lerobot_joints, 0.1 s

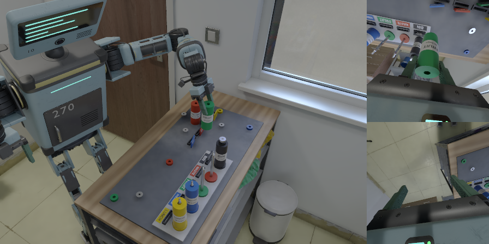R joints 125 68 -80 117 -72 108 -137, 375 -332 358, 9 1 -100, -17 99 -1, 110. L joints 122 71 -99 109 81 -82 50, 493 407 262, 37 8 -93, -20 98 0, 50. Torso joints 489. Base. Camera 1141 -373 1025, -55 54 -64, 70 72 0
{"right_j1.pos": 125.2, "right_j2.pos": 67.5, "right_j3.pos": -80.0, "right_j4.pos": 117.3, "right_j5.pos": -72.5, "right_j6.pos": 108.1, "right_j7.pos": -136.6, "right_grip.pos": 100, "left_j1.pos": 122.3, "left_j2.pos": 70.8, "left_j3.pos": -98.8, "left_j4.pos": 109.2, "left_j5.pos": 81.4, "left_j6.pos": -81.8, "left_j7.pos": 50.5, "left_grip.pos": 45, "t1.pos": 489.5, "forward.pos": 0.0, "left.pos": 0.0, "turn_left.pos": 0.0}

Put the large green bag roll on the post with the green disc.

{"right_j1.pos": 125.4, "right_j2.pos": 67.6, "right_j3.pos": -79.8, "right_j4.pos": 117.3, "right_j5.pos": -72.3, "right_j6.pos": 108.2, "right_j7.pos": -136.5, "right_grip.pos": 100, "left_j1.pos": 123.0, "left_j2.pos": 62.3, "left_j3.pos": -98.3, "left_j4.pos": 104.2, "left_j5.pos": 82.5, "left_j6.pos": -83.0, "left_j7.pos": 54.3, "left_grip.pos": 36, "t1.pos": 488.5, "forward.pos": 0.0, "left.pos": 0.0, "turn_left.pos": 0.0}
